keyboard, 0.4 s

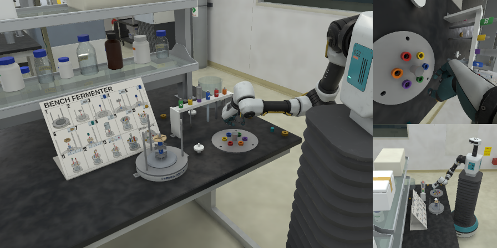R 201 650 1229, 47 78 41, -86 29 42, 18, tips 15 24 124, 15 70 126, 7 43 74, -10 40 66, -21 39 59. Base. Camera 710, -2 46 89, 100 4 0

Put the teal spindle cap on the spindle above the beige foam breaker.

> d59 f1 w10 i6 e12 j8 x1
